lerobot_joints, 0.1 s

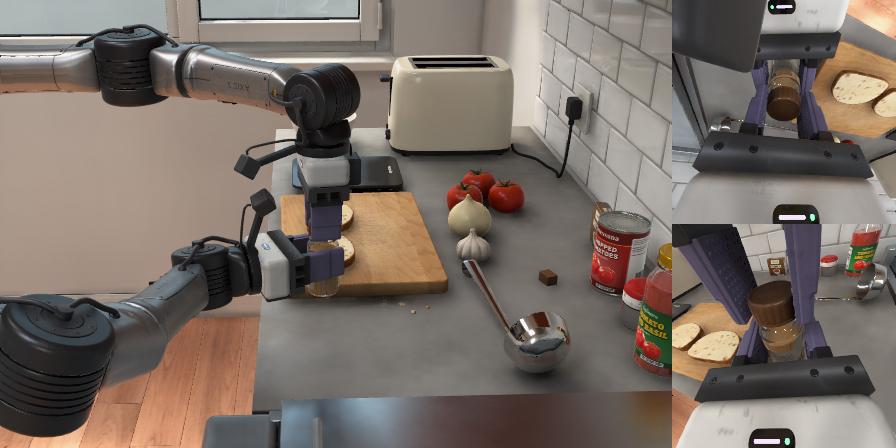R joints 69 25 -94 94 -27 -57 -77, 666 -31 1023, 97 25 0, 25 -97 0, 42. L joints 92 -3 -90 43 -88 91 49, 659 -32 1069, 0 0 -100, -5 100 0, 37. Torso joints 367. Base. Camera 540 -1011 1516, 13 90 -41, 99 -14 0
{"right_j1.pos": 69.3, "right_j2.pos": 25.1, "right_j3.pos": -94.3, "right_j4.pos": 93.7, "right_j5.pos": -27.2, "right_j6.pos": -57.4, "right_j7.pos": -76.6, "right_grip.pos": 45, "left_j1.pos": 91.8, "left_j2.pos": -3.3, "left_j3.pos": -90.5, "left_j4.pos": 43.1, "left_j5.pos": -88.4, "left_j6.pos": 90.8, "left_j7.pos": 49.3, "left_grip.pos": 40, "t1.pos": 367.1, "forward.pos": 0.0, "left.pos": 0.0, "turn_left.pos": 0.0}

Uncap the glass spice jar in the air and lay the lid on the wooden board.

{"right_j1.pos": 69.2, "right_j2.pos": 25.0, "right_j3.pos": -94.1, "right_j4.pos": 93.7, "right_j5.pos": -27.2, "right_j6.pos": -57.7, "right_j7.pos": -76.6, "right_grip.pos": 34, "left_j1.pos": 92.0, "left_j2.pos": -3.3, "left_j3.pos": -90.6, "left_j4.pos": 43.0, "left_j5.pos": -88.2, "left_j6.pos": 90.9, "left_j7.pos": 77.2, "left_grip.pos": 29, "t1.pos": 367.2, "forward.pos": 0.0, "left.pos": -0.1, "turn_left.pos": 0.0}
